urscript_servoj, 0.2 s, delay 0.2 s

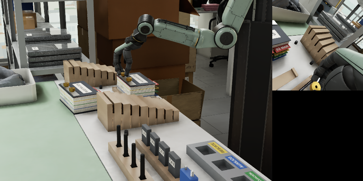R joints 60 14 92 -26 -79 45, 299 -536 111, 1 0 -100, -29 -96 0, 16, tips 19 39 148, 31 74 150, 8 73 149, -13 52 68. Torso joints 756. Base. Camera 1785 358 583, -83 -46 -31, -48 87 -1
servoj([1.0525, 0.2443, 1.5994, -0.4576, -1.3800, 0.7939])
rq_move(220)
set_thumb([0.019, 0.039, 0.148])
set_index([0.031, 0.074, 0.150])
set_middle([0.008, 0.073, 0.149])
set_ring([-0.013, 0.052, 0.068])
set_torso([0.756])
set_base([0.000, 0.000, 0.0000])

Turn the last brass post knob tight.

servoj([0.9725, 0.4138, 1.3465, -0.6465, -1.6813, 1.4044])
rq_move(253)
set_thumb([0.022, 0.059, 0.142])
set_index([0.029, 0.063, 0.146])
set_middle([0.007, 0.066, 0.146])
set_ring([-0.013, 0.051, 0.068])
set_base([0.000, 0.000, 0.0004])
